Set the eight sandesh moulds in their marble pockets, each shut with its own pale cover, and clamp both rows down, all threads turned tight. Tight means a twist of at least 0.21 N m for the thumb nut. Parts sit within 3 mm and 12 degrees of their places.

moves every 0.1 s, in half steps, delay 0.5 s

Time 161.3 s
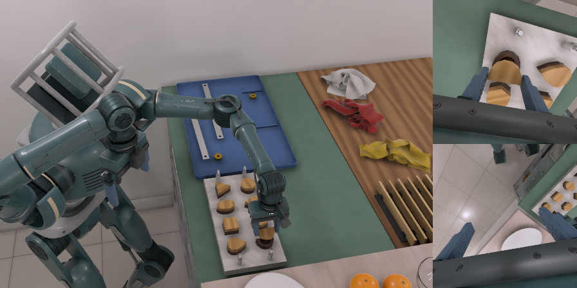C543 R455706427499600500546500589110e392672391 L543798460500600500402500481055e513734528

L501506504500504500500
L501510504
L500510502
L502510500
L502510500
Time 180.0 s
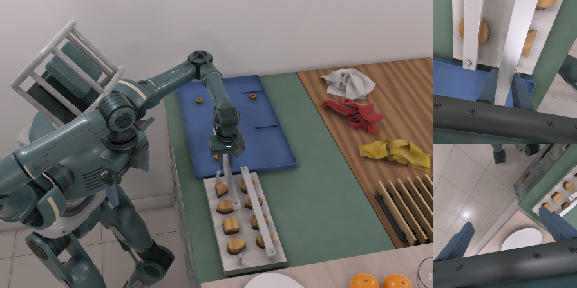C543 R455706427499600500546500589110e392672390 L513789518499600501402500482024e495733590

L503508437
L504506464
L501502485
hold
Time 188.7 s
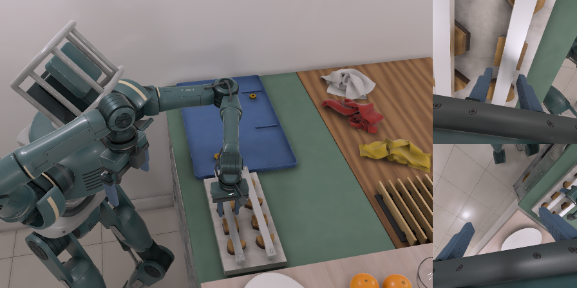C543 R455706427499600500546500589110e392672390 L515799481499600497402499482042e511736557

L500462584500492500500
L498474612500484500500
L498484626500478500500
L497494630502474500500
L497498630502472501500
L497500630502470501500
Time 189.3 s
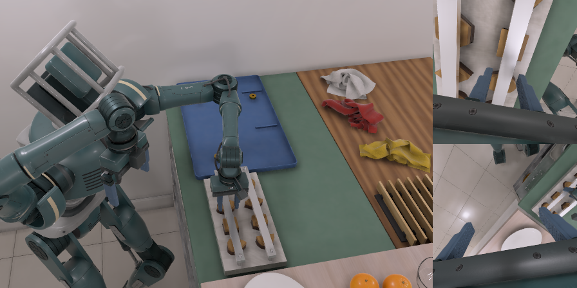C543 R455706426499600500546500589110e392672390 L514792491500600497402499479042e508733567

L498502628502472501500
L499502630502472500500
L499500630502472500500
L497500630500472502500e393502553
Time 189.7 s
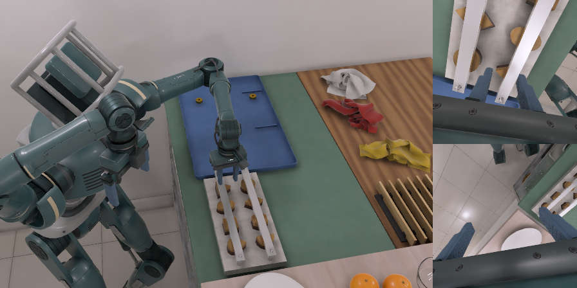C543 R455706427499600500546500589110e392672390 L514790515501600497407500464042e492733592

Re500502502 L499500630500472502500e398508537
L499500630502472500500e404506527
L498500628502472500500e416504518
L496502629502470501500e431504511
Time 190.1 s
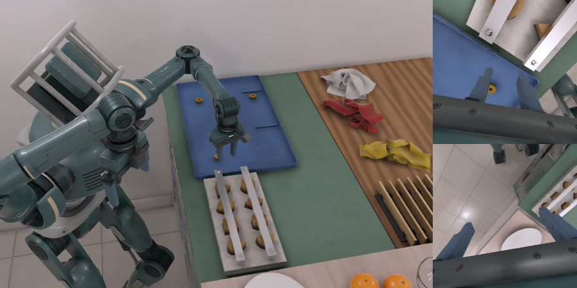C543 R455706427499600500546500589110e392672390 L513790547501600498418500443042e469733609

L498500628502472501500
L499500630502472500500
L498502628502472500500e467498502
L498508628502472500500e480502501
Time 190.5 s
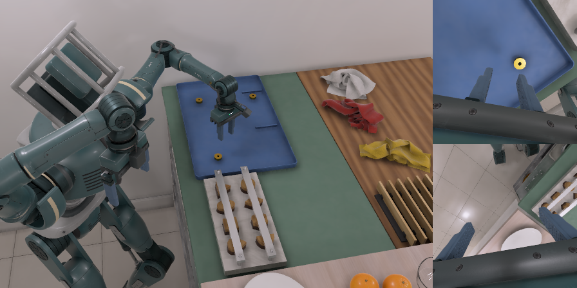C543 R455706427499600500546500589110e392672391 L512790572501600498430500429042e448734615

L500518626500472500500e487504499
L499532615500472500500e500502500
L500552593502476501500e512504499
L501560564502482501500e514510499
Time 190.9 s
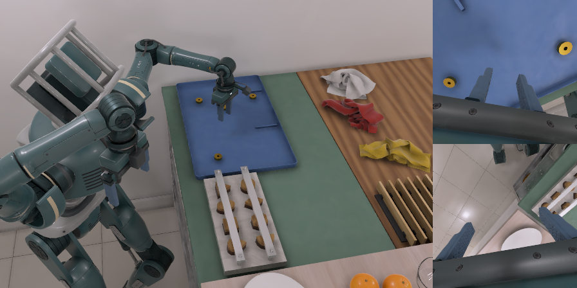C543 R455706427499600500546500589110e392672390 L512790603500600499449500414042e438734616

L504554534502490500500e512508499
L503538512502496500500e506508499
L500518502e502504500
hold
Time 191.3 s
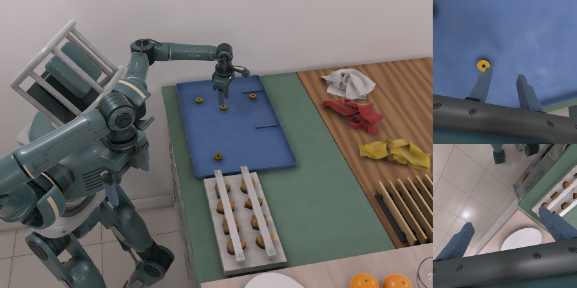C543 R455706427499600500546500589110e392672391 L511797628500600499467499405042e437735616

hold
hold
L502514500502506500500
L502528500501510498500
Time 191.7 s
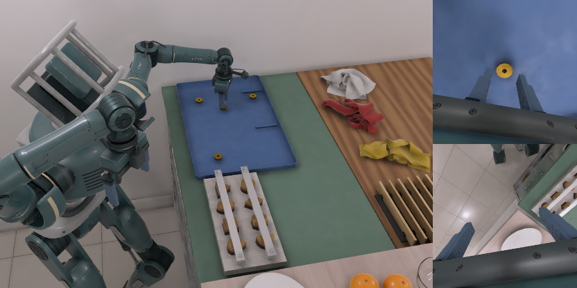C543 R455706427499600500546500589110e392672390 L511806632500600500472500404042e439737616

L502530500
L500522500500502500500
L500512500
hold
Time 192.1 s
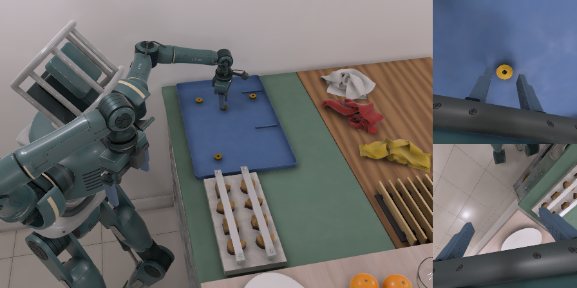C543 R455706427499600500546500589110e392672391 L511806632500600500472500404042e439737616

hold
hold
L500500500500500500476
hold
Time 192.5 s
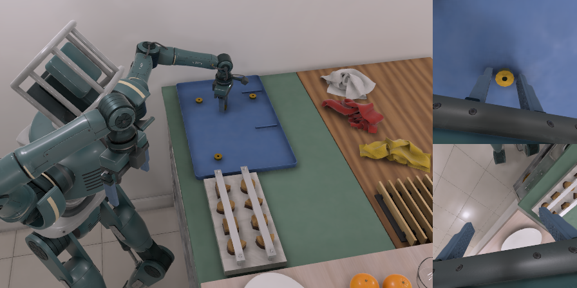C543 R455706427499600500546500589110e392672391 L511812632500600501467501405042e440737616

hold
hold
hold
hold
L500488498
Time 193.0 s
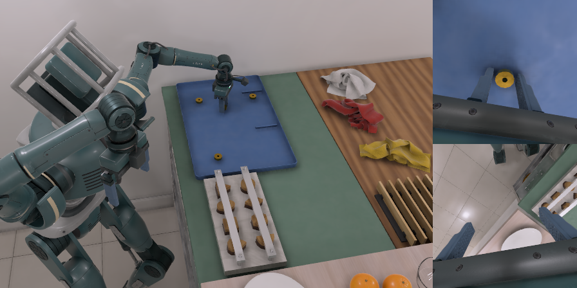C543 R455706427499600500546500589110e392672391 L511812632500600501467501405030e440737616

L501464496500502500500
L500438482
L501416461e486492501
L502416434500496500500e488496501
L505434410498492500500e498496500
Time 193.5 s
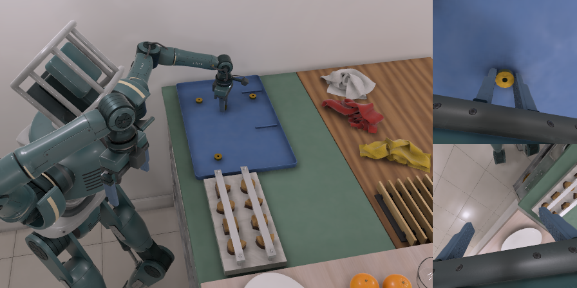C543 R455706427499600500546500589110e392672391 L511811632500600501467501405029e440737616

L507456391499492502500e508496500
L506476381500492502500e518498500
L507490377500492500500e529496499
L507498375498494500500e538500497
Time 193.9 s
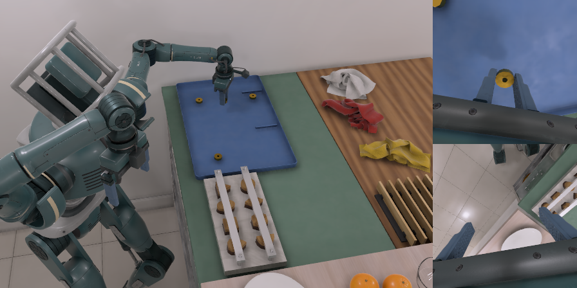C543 R455706427499600500546500589110e392672391 L511795624501600501468501405029e437735616

L507500377498494500500e549500496
L507500375498494500500e560500492
L507500377e571500487
L507500377500496500500
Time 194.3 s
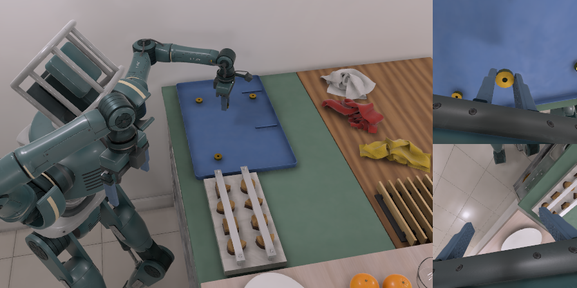C543 R455706427499600500546500589110e392672390 L513789596501600501474501403029e440734616

L507500377500494500500
L505500377498494500500
L505500377498492500500
L506500379500490500500
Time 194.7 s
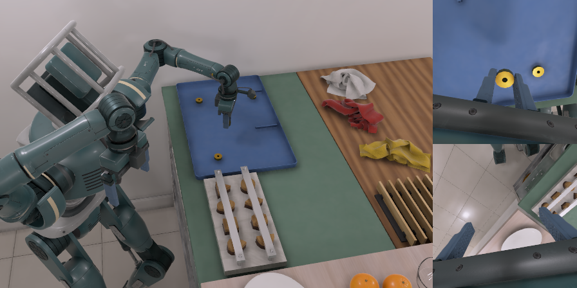C543 R455706427499600500546500589110e392672391 L515789573500600501477501403029e453734615

L508498379500488500500
Re500500498 L508498379498486500500e595494424
L506500379498484500500e588492415
L508498379500480500500e582494406
